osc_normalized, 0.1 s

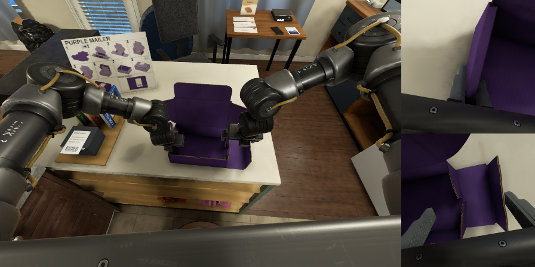R 472 -175 125, 34 -1 -94, -12 -99 -4, 110. L 527 93 24, 37 -5 -93, -14 -99 0, 9. Base. Camera 121 -5 679, 57 -3 -82, -6 -100 0

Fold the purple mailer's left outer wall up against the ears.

[-0.045, -0.022, -0.051, 0.024, 0.090, 0.002, -1.00, -0.002, -0.001, 0.002, 0.000, 0.006, -0.001, 0.92, 0.000, 0.000, 0.000]
